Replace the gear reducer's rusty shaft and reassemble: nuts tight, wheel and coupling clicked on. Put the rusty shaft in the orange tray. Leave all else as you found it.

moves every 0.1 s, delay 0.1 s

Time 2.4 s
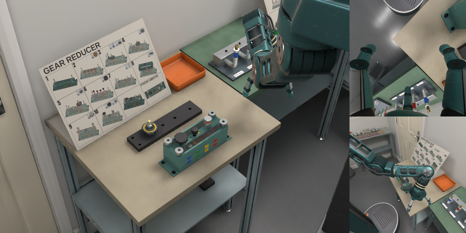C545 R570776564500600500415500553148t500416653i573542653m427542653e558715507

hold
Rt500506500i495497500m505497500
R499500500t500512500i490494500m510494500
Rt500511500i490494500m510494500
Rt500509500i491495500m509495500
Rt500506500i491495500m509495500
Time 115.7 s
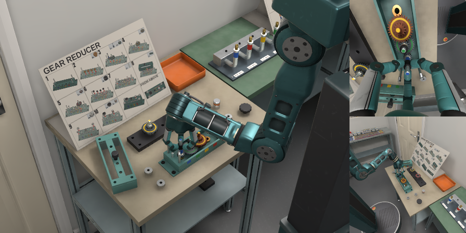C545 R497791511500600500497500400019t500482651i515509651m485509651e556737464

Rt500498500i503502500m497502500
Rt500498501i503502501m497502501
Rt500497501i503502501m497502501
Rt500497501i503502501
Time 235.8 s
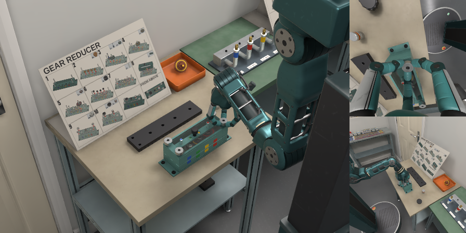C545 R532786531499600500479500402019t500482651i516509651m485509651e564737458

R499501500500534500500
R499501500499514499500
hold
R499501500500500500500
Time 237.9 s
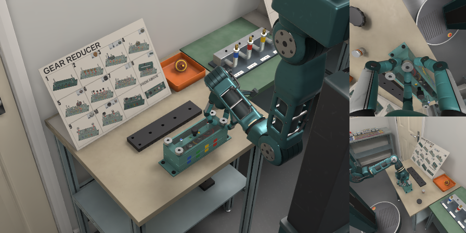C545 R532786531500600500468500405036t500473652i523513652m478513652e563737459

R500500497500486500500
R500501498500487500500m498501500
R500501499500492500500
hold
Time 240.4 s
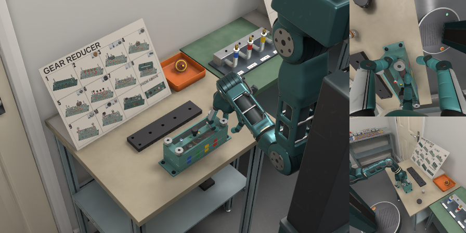C545 R535786525499600500490500400049t500463653i527515652m473516653e568736450

R490500484t500505499
R481501490t500507499
R476500501t500507498
R475500512500498501500t500503499
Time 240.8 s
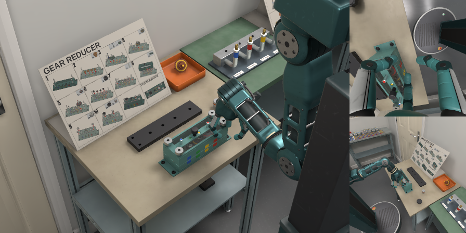C545 R534786519500600500488500401046t500468653i527515652m473516653e571736449

R485501519
R498501521t500494502
R511501516t500491503
R519501509t500490503
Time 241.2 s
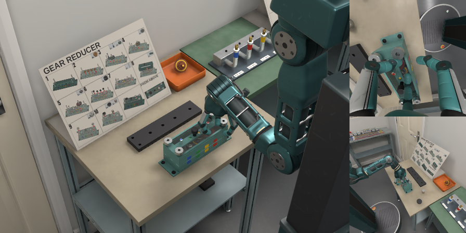C545 R527786526499600500490500400042t500475650i527515652m473516653e566737455

R524501500t500491502
R521501490t500498501
R511500484t500502500
R500500482t500504500
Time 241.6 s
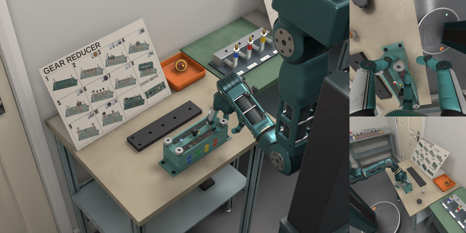C545 R536786525499600500490500400050t500463654i527515652m473516653e568736450

R490501485t500505499
R481501490t500508498
R476500501t500507498
R472499512t500506498
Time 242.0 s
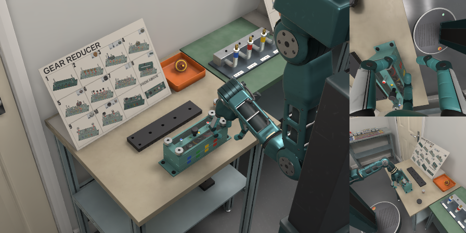C545 R535787519501600500488500401048t500466653i527515652m473516653e571735449

R483501519t500497501
R497501522t500493502
R511501517t500491503
R519501509t500490503
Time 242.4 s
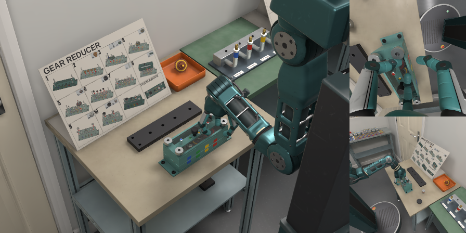C545 R527786526499600500490500400042t500475651i527515652m473516653e566737455

R524501499t500492502
R520501491
R511500485t500502500
R501500482t500504499
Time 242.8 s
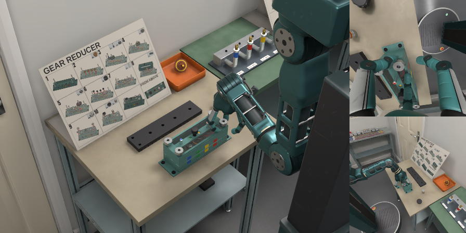C545 R535787525499600500490500400050t500463654i527515652m473516653e568736450

R490501485t500506499
R481501490t500508498
R476500501t500507499
R474500512t500504499
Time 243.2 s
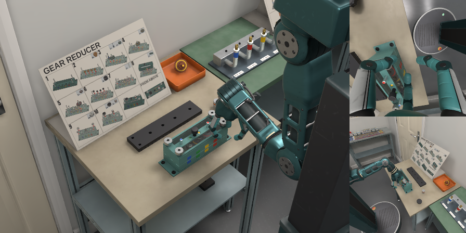C545 R533787519500600500489500401045t500471652i527515652m473516653e570736451

R485500519
R498501521t500494502
R510501517t500491503
R518500511t500489503
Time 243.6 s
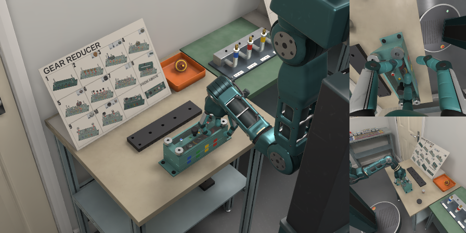C545 R527787525499600500490500400041t500476650i527515652m473516653e566737455

R518500510t500490502
R511499509
R503498507t500501500
Rt500503500
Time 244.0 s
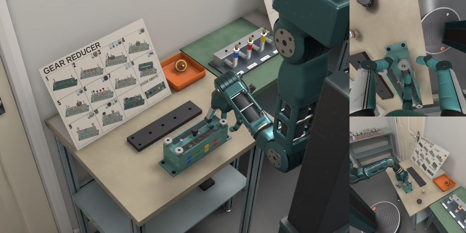C545 R533786529499600500490500400048t500465653i527515652m473516653e565737456

R498500501
Rt500502499
R500500500
hold
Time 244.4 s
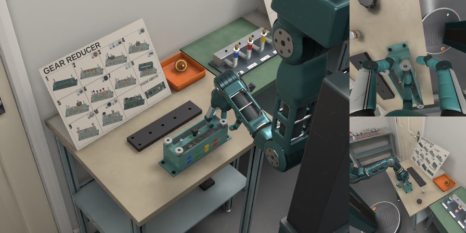C545 R532786530500600500490500400046t500468653i527515652m473516653e565737456

hold
hold
hold
hold
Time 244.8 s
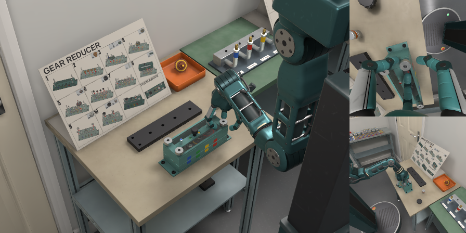C545 R532786530500600500490500400046t500468652i527515652m473516653e565737456

R500500501500495500500t500504500i496498500m505497500
R500500502500490500500
R501500503501486500500t500504500i496498500
R500500503501484500500t500504500i497498500m503498500
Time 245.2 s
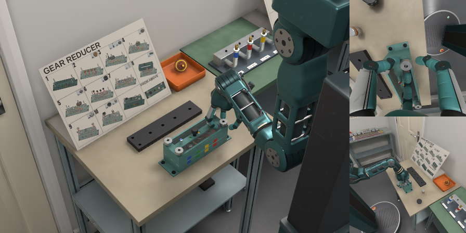C545 R532786531500600500500500400039t500472652i524514652m477514653e565737456

R500500502500485500500t500502499i496498498m504497498
R500501501500488500500t500509497i488493495m513493495
R500501501500493500500t500501500i498499499m503499499
R500501500t500507498i491495497m509495496
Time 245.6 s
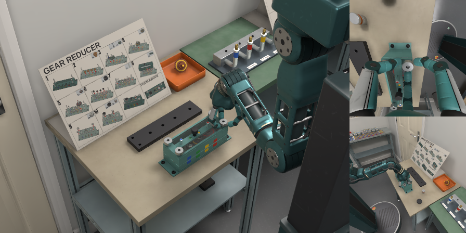C545 R532787531500600500521500402024t500478650i517510650m484509650e565737455

Rt500497502i504502502m495503502
Rt500499501i505503502
Rt500500501i498499500m502499500
Rt500510496i486492494m514492494
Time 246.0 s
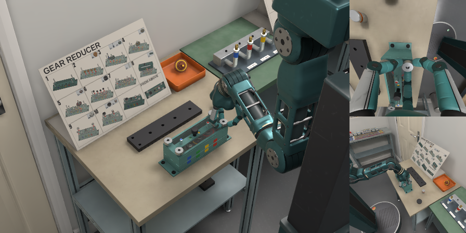C545 R532787531500600500521500402029t500477652i520512652m480511652e565737455

Rt500518491i476486486m524486486
Rt500498501i502501501m498501501
Rt500504499i493496497m507496497
Rt500512495i483490491m517490491
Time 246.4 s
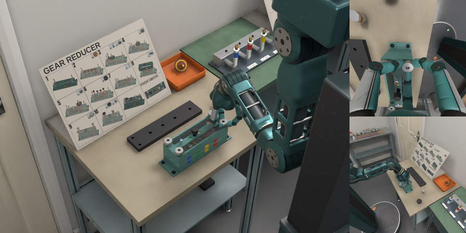C545 R532787531500600500521500402022t500480651i517510651m484509651e565737455

Rt500519491i476486485m524486485
R500500500500503500500m523487485
R500500500500521500500t500517491
R500500500499539500500
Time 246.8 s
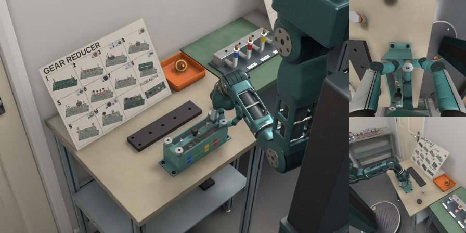C545 R532787531500600500508500400019t500482651i516509651m485509651e565737456

R500500500499548500500
R500500500500550500500
R500500500500550500500
R500499500500549500500
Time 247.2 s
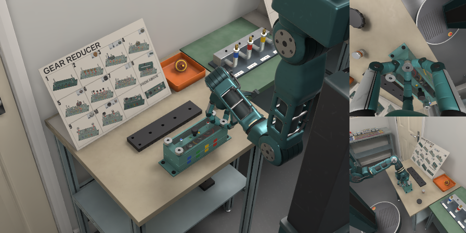C545 R532787531499600500447500415019t500482651i516509651m485509651e562737461

R500499500499549500500
R500500500499546500500t500513494i483490490m517490490
R500499500499529499500t500504498i494496497m506496497
Rt500499500i501500500m499500500
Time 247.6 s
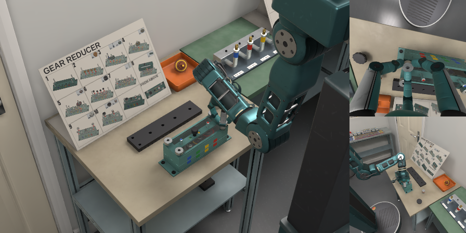C545 R532787532500600500404500471020t500481651i516509651m485509651e554736473

Rt500499500
Rt500499500i501500500m499501500
Rt500498500i501501500m499501500
Rt500495500i504502500m496502500
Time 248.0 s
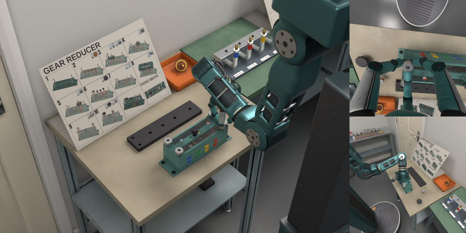C545 R532787531500600500404500472025t500479651i518510651m482510651e553736473

Rt500494500i505503500m494503500
Rt500496501i504502501m495503501
Rt500498501i503502501
R500500500501497500500m496502502
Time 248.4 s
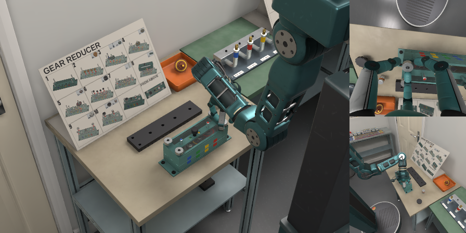C545 R532787531500600500404500472035t500473652i523513652m479512652e553736473

R499501500500479500500t500499500m496502501
R499501500500460500500m496502501
R500500500500453500500
R501500499500451500500t500502500i498499500m503499500
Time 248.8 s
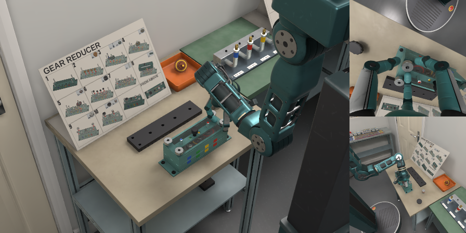C545 R532787531500600500429500429039t500472652i524514652m475514653e558737466

R501500499501451501500t500508500i493496500m508495500
R500500500501451501500t500504500i498499500m504498499
R500501499501451500500t500506498i492495497m508496497
R500500500501458500500t500513494i483490491m517490491
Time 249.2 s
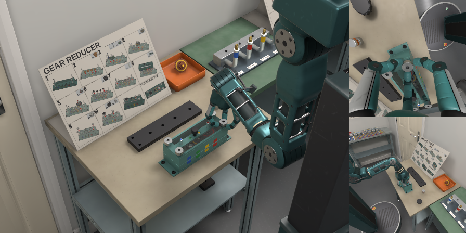C545 R532787531500600499487499401028t500478652i520511652m481511652e563737459

R501499501501493500500t500501501i499500501m500500501
R500499501500529501500t500500501i499500500m500500501
R500500500500546500500t500508497i489494495m510494495
R500501500500550500500t500517491i479488487m521488487
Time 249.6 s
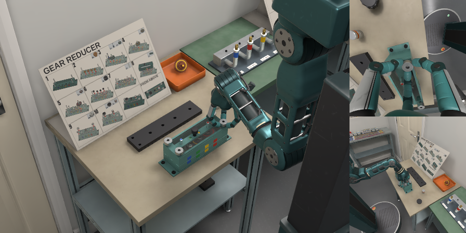C545 R532787531499600500473500404022t500480652i516509651m484509651e563737459

R500500501500550500500t500519489i477487484m523487484
R500499501500550500500t500518490i478488486
R500499500499550499500t500517491
R500499500499546499500t500513494i483490490m517490490
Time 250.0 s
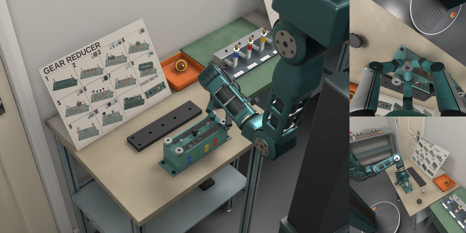C545 R532787531499600501415500448020t500481651i515509651m485509650e556736469

R500499500499529500500t500505498i494496497m506496497
R501499500499512500500t500501500i501500500m499500500
Rt500500499m499501500
Rt500499499i501501500m498501500
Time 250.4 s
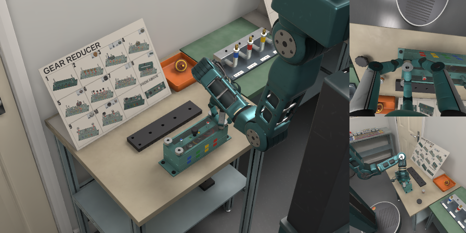C545 R532787531500600500404500472023t500480651i517510651m483510651e553736473

Rt500498500i501501500
Rt500496500i503502500m498501500
Rt500498500m498501500
Rt500498500i503502500m497502500
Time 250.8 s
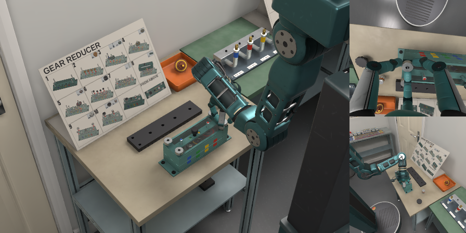C545 R532787531500600500404500472029t500476651i519511651m481511651e553736473

Rt500498501i503502501m497502501
Rt500497501m497502501
Ri502501501m497502501
hold
Ri501501500
Rm497502501
R500499501500499500500t500497500i503502500m495503501
R500495501500496500500t500491500i508505500m488507501
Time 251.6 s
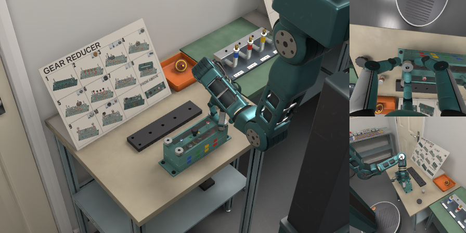C545 R532787531500600500404500472036t500473652i523513652m478513652e553736473

R501490501500493500500t500491500m486508501
R504488506500489500500m488507500
R508489513500486500500m492505500
R515494522500486500500m501500500
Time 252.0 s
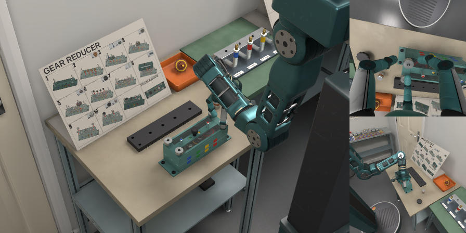C545 R533782533499600500409500459058t500464652i531518652m465520652e554736473

R520500529500485500500m504498500
R523509534501485500500m505497500
R525518536501485499500
R525526537501485499500
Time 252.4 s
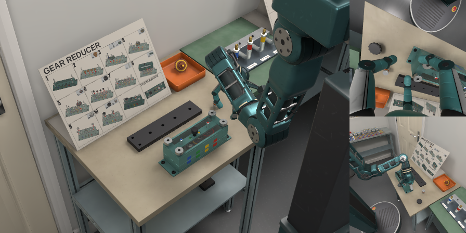C545 R542784547499600500420499440056t500464652i531518652m467519652e555735477

R525529537501485500500
R523526533501486500500
R519521528501486500500
R514514520501488500500
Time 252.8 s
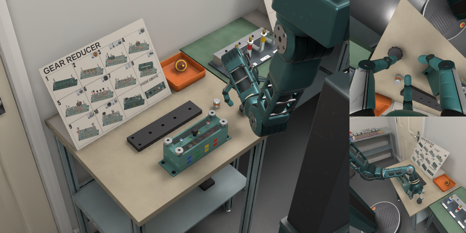C545 R552796562500600499436499424056t500464652i531518652m468518652e556733486

R508508512502491500500
R503504506
R501502501501499500500
hold
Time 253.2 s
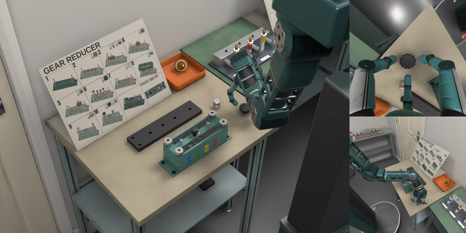C545 R555799567500600500444500417056t500464652i531518652m468518652e557733487

R500500500500500500500
hold
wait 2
R499507499
R499513499t500502500i498499500m502499500
